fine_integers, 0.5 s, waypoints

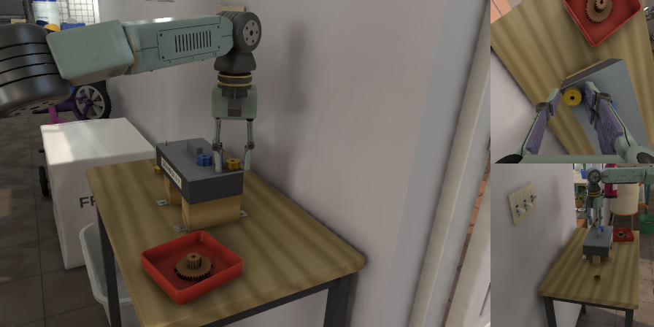R 753 -269 917, 0 0 -100, -75 66 0, 42. Camera 263 -825 1214, 63 67 -38, 74 -67 3
75267,-26868,91743,-12968,28610,12,4219

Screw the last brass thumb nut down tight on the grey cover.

75305,-26196,93907,-13328,28451,19,4521
